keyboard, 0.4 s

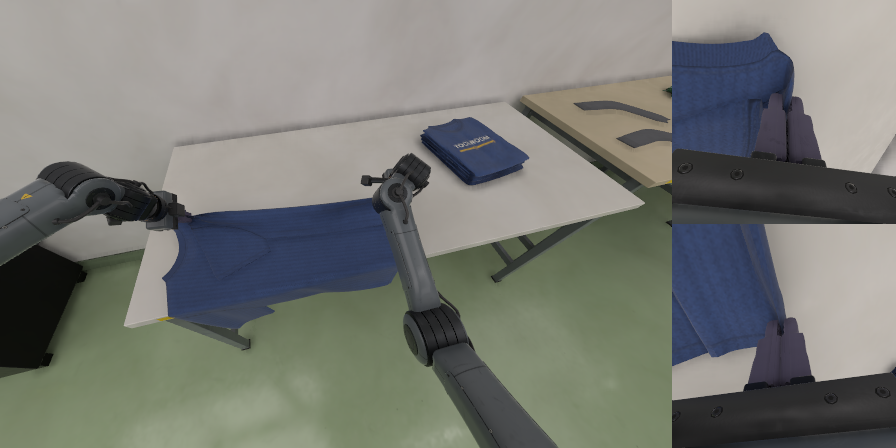R 159 535 492, -6 89 46, -12 -46 88, 4. L -453 534 406, -7 88 47, -12 -47 87, 6. Base. Head 0 54. Camera 1409, 0 81 58, 100 0 0

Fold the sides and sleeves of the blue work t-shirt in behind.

R> a1 w4 x3 L> a1 w6
